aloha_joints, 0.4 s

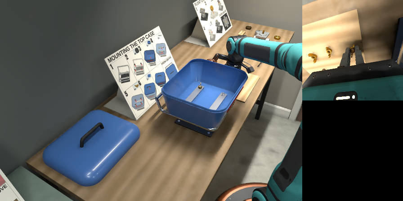R joints 47 -8 116 0 72 -44, 402 -363 32, 0 0 -100, 5 100 0, 15. Camera 164 787 786, 41 -69 -60, -86 -51 0
[0.819, -0.141, 2.031, 0.003, 1.250, -0.770, 0.13]

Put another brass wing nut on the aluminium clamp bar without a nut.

[0.818, -0.166, 1.851, 0.003, 1.456, -0.778, 0.07]
